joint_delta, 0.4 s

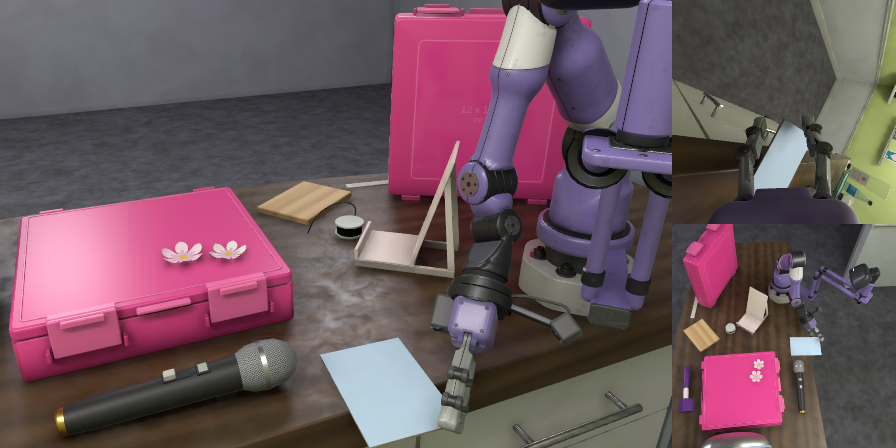R joints -53 32 141 -28 -30 48, 104 317 2, 3 71 -71, 2 71 71, 44. Camera 43 792 435, 33 -84 -42, -93 -37 0

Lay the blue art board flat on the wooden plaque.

R501477504504520512460
